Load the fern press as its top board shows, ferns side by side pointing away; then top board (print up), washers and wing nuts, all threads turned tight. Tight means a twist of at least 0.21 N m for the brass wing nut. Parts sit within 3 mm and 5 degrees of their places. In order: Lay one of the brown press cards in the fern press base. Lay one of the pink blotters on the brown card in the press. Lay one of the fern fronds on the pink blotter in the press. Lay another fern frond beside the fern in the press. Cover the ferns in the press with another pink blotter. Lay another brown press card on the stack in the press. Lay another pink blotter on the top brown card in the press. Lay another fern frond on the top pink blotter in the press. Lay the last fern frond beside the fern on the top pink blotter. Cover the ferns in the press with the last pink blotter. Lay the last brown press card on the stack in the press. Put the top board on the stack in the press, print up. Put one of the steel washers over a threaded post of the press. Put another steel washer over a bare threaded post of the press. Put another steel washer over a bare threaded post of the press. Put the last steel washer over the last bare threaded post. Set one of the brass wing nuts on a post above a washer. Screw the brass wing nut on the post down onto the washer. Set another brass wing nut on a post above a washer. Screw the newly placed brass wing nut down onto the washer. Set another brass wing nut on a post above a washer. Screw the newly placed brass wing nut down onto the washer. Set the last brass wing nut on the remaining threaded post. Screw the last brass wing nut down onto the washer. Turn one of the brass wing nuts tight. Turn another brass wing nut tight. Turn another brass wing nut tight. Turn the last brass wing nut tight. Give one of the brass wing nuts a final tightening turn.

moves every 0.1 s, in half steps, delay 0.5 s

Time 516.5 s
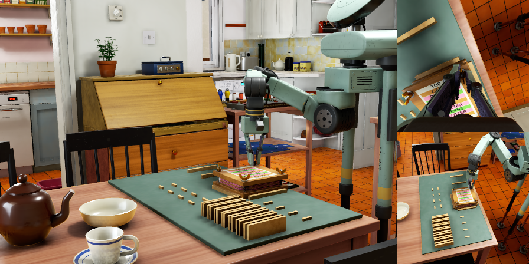C510 R546595648500600501600500505011e562533737

R499498498498526501500e492518499
R499498498498526501500e494514499
R499498498500526503500
R499498498500526503500
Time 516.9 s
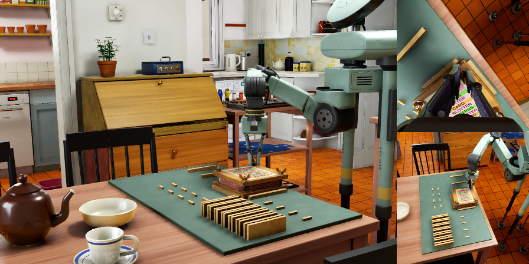C510 R546595648500600500599500483011e563531736

R499498498500526503500
R499498498500526503500
R499498498500526503500
R499498498500526503500e502496499
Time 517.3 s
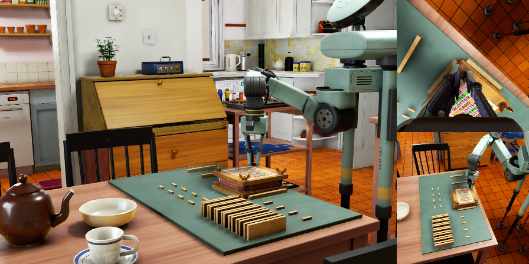C510 R546595648500600500594500467011e561534737

R500500500500500500500e500500500
hold
hold
hold
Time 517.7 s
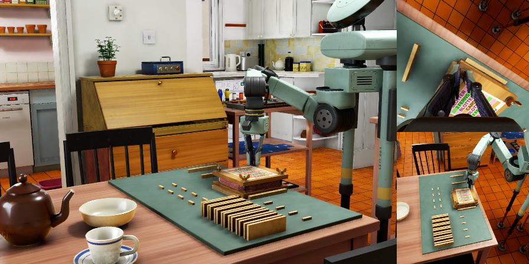C510 R546595648500600500588500452011e562532736

hold
R500500500500502500500
R500500500500526500500e491520501
R500500500500554500500e493514500
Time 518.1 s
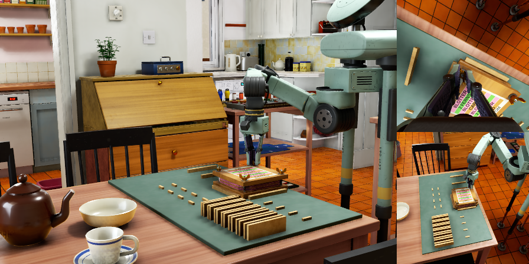C510 R546595648500600500585500447011e562531736

R500500500500570500500e500498500
R500500500501574502500e497504500
R500500500500474500500e498504501
hold
hold
